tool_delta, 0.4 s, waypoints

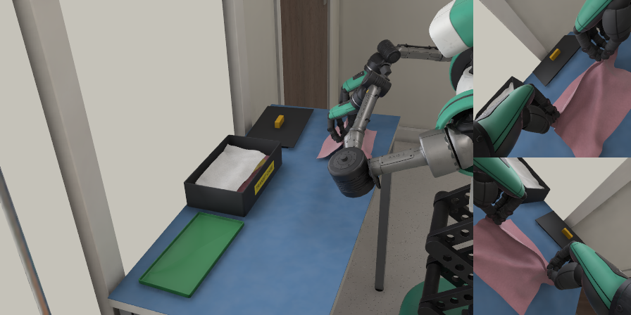R 326 766 1624, 0 100 0, -99 0 12, 0, tips 14 47 122, 19 57 125, 4 55 124, -12 51 121, -28 54 109. L 264 774 1466, -1 100 0, 80 1 -59, 0, tips 12 -45 121, 21 -44 124, 2 -48 126, -13 -47 122, -28 -49 109. Base. Camera 849, -4 49 87, 100 8 0

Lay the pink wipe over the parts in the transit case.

R512519427496500499500t504522489i500483493m500495498r500500500l500500500 L478484417504500505500t507479489i497513494m503509495r500499500l500499500 B500500500
